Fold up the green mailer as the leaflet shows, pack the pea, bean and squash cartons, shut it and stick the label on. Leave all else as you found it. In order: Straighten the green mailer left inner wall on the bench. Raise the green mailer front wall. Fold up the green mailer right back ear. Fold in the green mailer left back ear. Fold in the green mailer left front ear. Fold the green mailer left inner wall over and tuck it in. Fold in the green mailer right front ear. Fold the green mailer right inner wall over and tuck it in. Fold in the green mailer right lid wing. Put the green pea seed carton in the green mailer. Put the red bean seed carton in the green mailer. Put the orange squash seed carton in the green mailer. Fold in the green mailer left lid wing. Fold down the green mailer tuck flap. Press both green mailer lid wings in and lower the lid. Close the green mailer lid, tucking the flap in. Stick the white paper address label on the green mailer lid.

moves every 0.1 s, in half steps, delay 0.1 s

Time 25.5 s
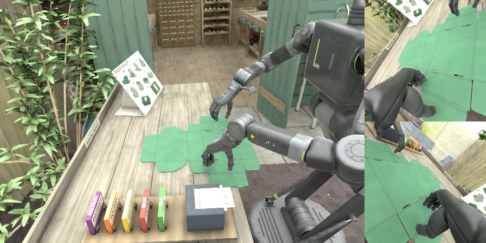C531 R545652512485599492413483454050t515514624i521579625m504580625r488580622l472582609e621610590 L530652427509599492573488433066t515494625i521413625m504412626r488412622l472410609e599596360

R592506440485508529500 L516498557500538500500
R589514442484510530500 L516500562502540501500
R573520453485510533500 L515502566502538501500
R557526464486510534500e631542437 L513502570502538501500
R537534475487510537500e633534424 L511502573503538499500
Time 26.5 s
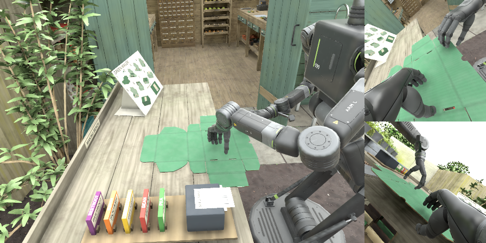C531 R570662493438575476430433474050t515514624i521579625m504580625r488580622l472582609e676630560 L535654457502600491521491403066t515494625i521413625m504412626r488412622l472410609e586601378

R475516497e517516429 L500518517502508501500e493502514
R461508497e486520457 L500526507500504500500
R460498499500500500500e470516487 L500530500
R477496501e479508505 L500532500
R490478500501500498500e464498555 L501530498
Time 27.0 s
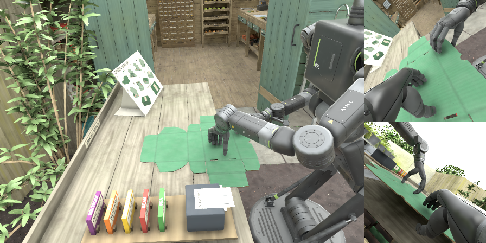C531 R563664492434570474434429475050t515514624i521579625m504580625r488580622l472582609e678634547 L536659461501600492515492402065t515494625i521414625m504414625r488412622l472410609e585602381

R490452500502502497500
R484438501504504491500 Li500497501m500496501
R482436502504506483500 Li500496501
R472438498506506480500t499503500 Li500495501m500495501
R461444497506506480500t498505500 Li500494501m500494501
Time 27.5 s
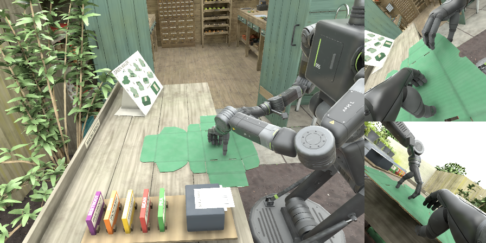C531 R560654492437574478430433476054t516511624i521579625m504580625r488580622l472582609e662632565 L535659462500600495515495401063t515494625i521416625m504416625r488412622l472410609e585603381

R446454497505506482500t498506500 Li499493501
R435466499505506482500t499509500 L502528494m500494501
R426480498504506483500t499511499e403502489 Li499493500
R421494499504506483500t500513499e409500481 Li500492500
R426510498504506483500t501514499e425500478
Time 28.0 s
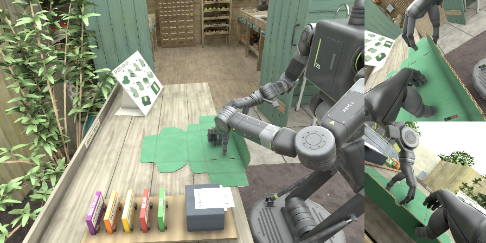C531 R549645492449585485419447476057t514508625i521579625m504580625r488580622l472582609e639632568 L535659461500600495515495401066t515494625i521414626m504412625r488412622l472410609e585603381

R435520499503508485500t501513499e442500475
R464508502502504489500t501513499 Li500492500
R498484503502496494500t501512499
R513466514501488496500
R510458524499482497500 Li500492499m499498501
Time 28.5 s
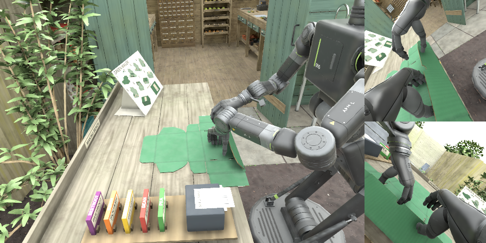C531 R539646492458590489413457476047t515518624i521579625m504580625r488580622l472582609e626631565 L535659461500600496515496401067t515494625i521414626m504411625r488412622l472410609e585603381

R494462540499476497500t499503500
R485470553499472497500t499501500 Lm500499501
R484480545498478499500t500495501
R490490525t500493501 Lm500499501
Rt500493501 Li500491500
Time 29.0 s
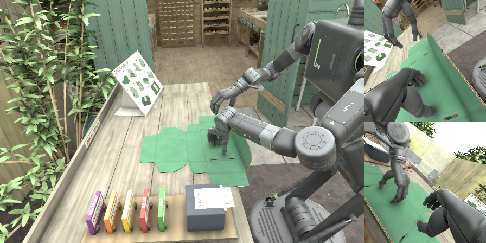C531 R540637501463591482418459460043t515521624i521579625m504580625r488580622l472582609e622618582 L535659461500600495515495401066t515494625i521414625m504412625r488412622l472410609e585603381

Rt500496500
Li501490500
Lm499499502
R497502501 Lm499500502
R496504499 Li500490499
R493504500
